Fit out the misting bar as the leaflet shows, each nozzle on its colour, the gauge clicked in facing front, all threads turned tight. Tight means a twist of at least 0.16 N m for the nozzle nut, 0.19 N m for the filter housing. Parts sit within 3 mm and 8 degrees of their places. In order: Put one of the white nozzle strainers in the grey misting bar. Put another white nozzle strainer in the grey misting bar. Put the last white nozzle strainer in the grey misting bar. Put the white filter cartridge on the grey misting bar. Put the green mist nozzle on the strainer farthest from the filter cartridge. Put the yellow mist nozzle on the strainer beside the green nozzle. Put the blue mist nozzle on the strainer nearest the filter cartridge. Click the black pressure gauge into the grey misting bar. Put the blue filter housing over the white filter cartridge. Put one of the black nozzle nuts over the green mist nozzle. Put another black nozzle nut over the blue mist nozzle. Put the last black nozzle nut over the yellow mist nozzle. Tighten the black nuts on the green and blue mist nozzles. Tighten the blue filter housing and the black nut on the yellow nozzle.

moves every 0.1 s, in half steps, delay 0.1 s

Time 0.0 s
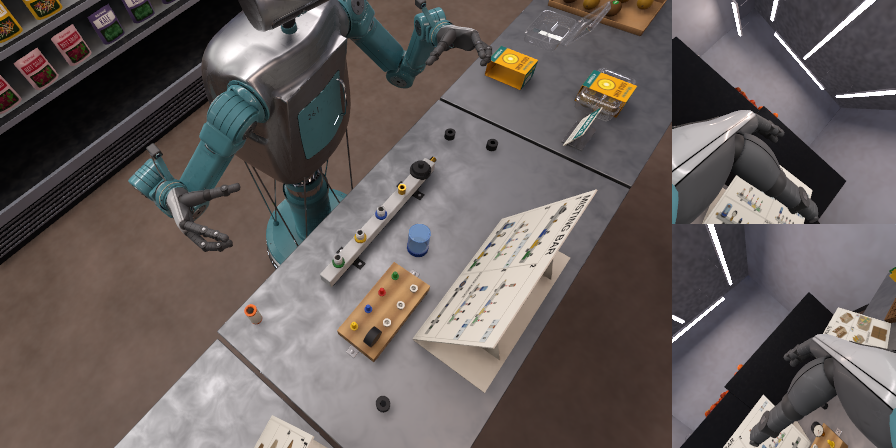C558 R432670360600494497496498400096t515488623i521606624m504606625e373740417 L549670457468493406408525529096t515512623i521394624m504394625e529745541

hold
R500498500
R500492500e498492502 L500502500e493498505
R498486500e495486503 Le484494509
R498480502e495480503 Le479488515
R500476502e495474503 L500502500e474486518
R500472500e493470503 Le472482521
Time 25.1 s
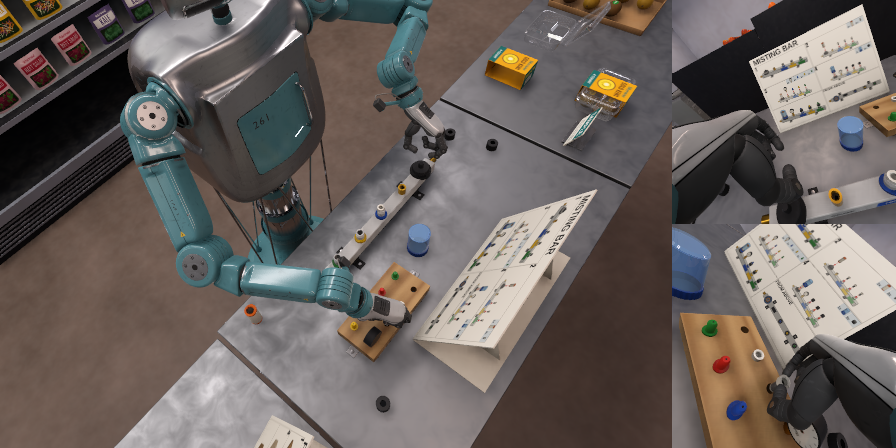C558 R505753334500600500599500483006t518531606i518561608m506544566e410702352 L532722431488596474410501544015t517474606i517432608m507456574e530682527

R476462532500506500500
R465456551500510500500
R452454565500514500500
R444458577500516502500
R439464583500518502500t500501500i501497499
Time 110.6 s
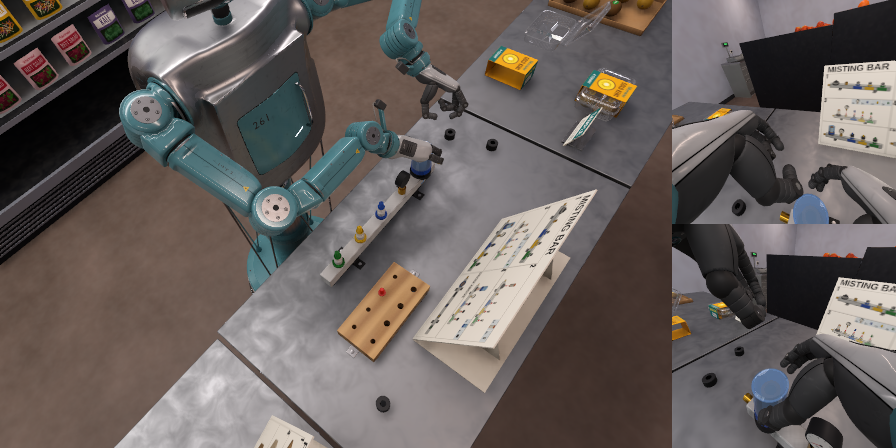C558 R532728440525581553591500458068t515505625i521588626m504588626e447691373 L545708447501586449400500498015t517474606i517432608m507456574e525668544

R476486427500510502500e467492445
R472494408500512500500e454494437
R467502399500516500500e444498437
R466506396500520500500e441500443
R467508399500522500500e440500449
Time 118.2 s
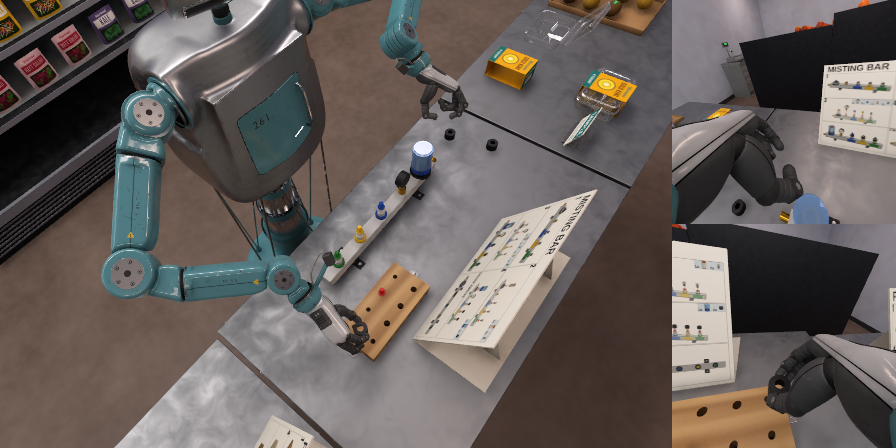C558 R488738328553583517532499405025t515526624i521565626m504566625e384682336 L545708447501586449400500498015t517474606i517432608m507456574e525668544

R475472595502468500500
R473476593502470500500
R473480593500472500500
R473484595500474500500t501512497i499492498m500497499
R473488595502478500500t501510498i499493498e492498501
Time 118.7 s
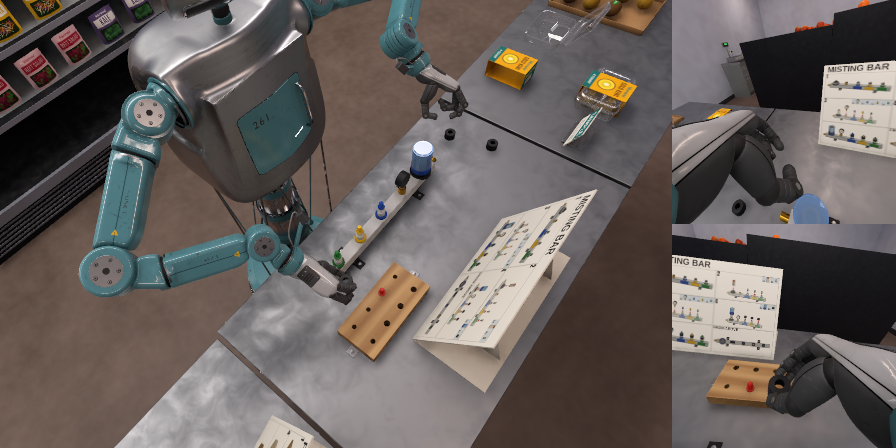C558 R481731353546583531557500418025t515526624i521565626m504567625e376679336 L545707447501586449400500498015t517474606i517432608m507456574e525668544

R477498581502482500500
R484506564502488498500
R491514539500492500500
R495518515500496500500
R498514502
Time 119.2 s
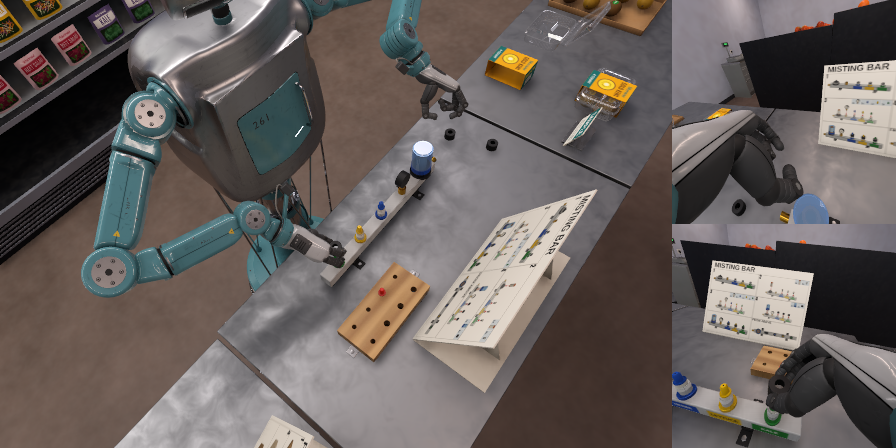C558 R475731373541583538568500426025t515526625i521565626m504566625e375682337 L545708447501586449400500498015t517474606i517432608m507456574e525668544

R500506500
R500500500
hold
R500500500500500502500
R502500500501500506500
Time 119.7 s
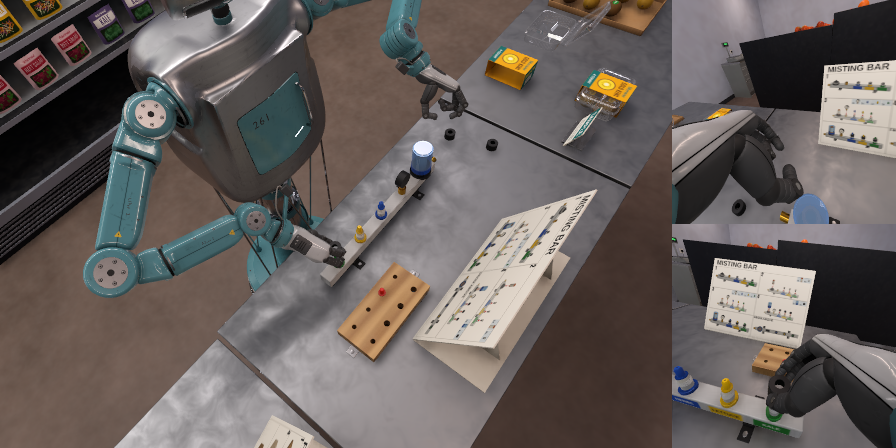C558 R475732373541583538568500427025t515526625i521565626m504566625e375682337 L545708447501586449400500498015t517474606i517432608m507456574e525668544

R504502503502502511500
R504508503502502513500
R502514502500500512500
R500518502501500508500
R502520500
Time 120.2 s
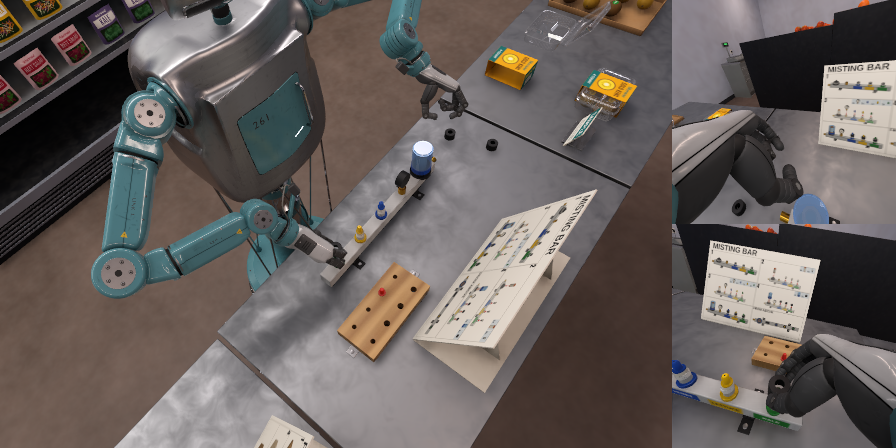C558 R475735374533586539567507426025t515526625i521565626m504566625e379683337 L545708447501586449400500498015t517474606i517432608m507456574e525668544

R500522500
R500520500
R500514500
R500510500
hold
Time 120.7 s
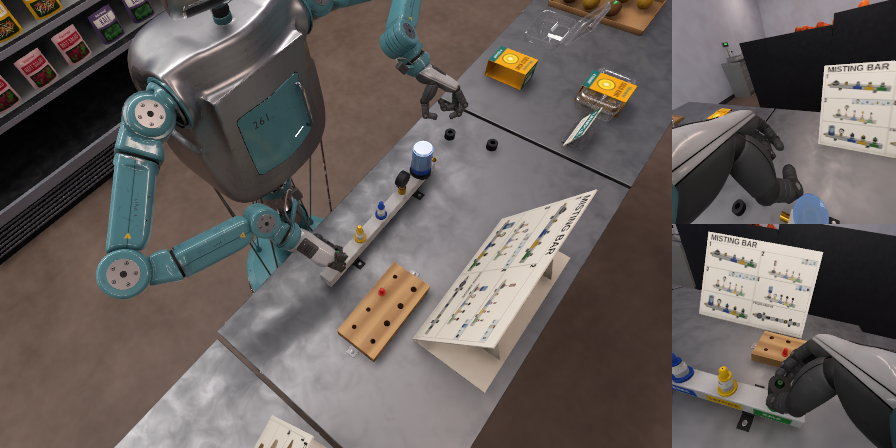C558 R476739374533586539567507426025t515525625i521565625m504566625e380685338 L545707447501586449400500498015t517474606i517432608m507456574e525668544

R500508500t501513497i500492498
Rt501514496i500491498
Rt501513497i500492498
Rt501510498i500493498
R498502500
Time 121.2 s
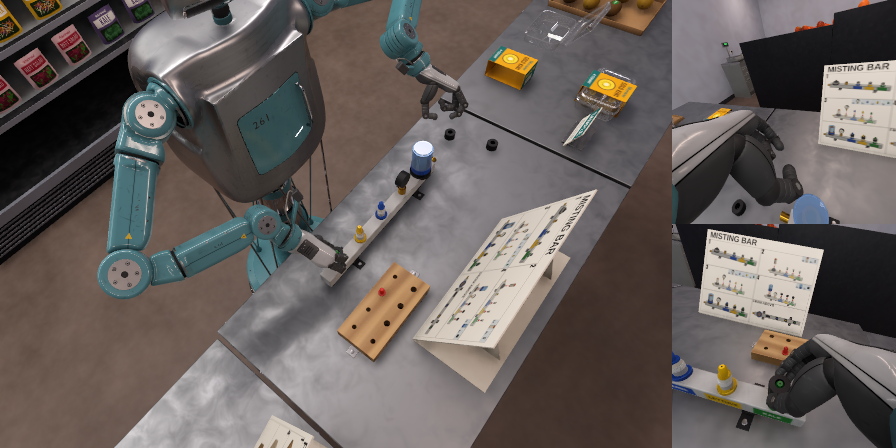C558 R476740374533586539567508426025t515526624i521566626m504567625e380685338 L545708447501586449400500498015t517474606i517432608m507456574e525668544

R500506500
R500508500i499493498
R500508500
R500508500
hold
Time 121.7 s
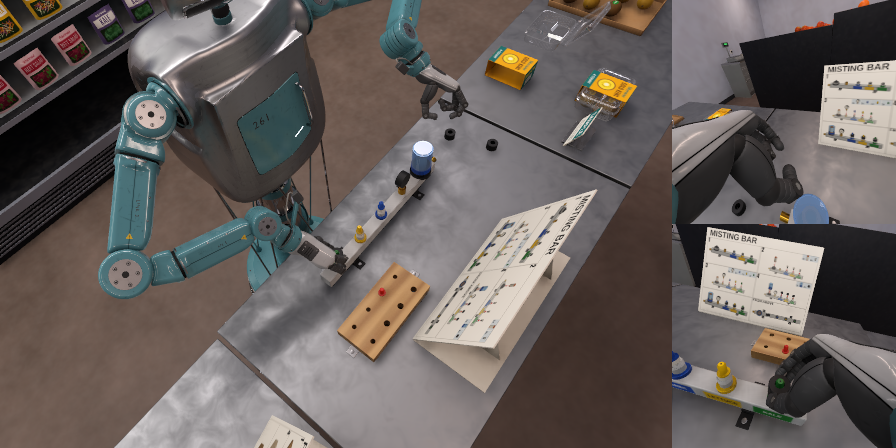C558 R476742374533586539567507426025t515526625i521565625m504567625e380686338 L545708447501586449400500498015t517474606i517432608m507456574e525668544

R498502502
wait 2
Rt500505499i500496499m500498499
Rt500499500i500499500m500499500
Ri500501500m500501500
Rt500498500i500502500m500502500
Rt500498500i500502500m500502500
Rt500497500i500502500m500503500
Rt500493500i500509500m500508500
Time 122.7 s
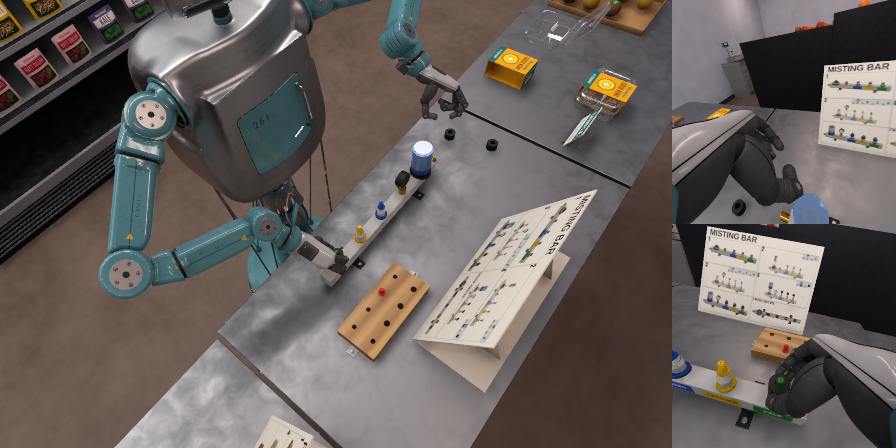C558 R475742374533586539567508426030t515524625i522568626m504570625e380686338 L545708447501586449400500498015t517474606i517432608m507456574e525668544

Rm500507500
Ri500506500m500504500
Ri500501500
Rt501500500 Lt500501502i500498502m500500502
Lt501507510i499490511m499499514
Lt502521517i501476517m498484537
